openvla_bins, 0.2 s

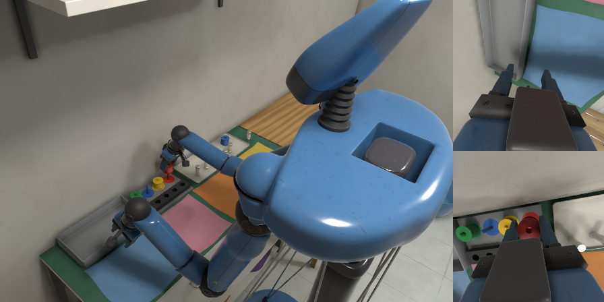R -264 64 1588, -35 58 73, 61 -44 65, 44. L -354 288 1207, -42 53 74, 67 73 -14, 60. Base. Camera 1113, 7 -80 -60

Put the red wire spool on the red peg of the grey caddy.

128 131 130 128 128 128 104 128 128 128 128 128 128 163 128 128 128
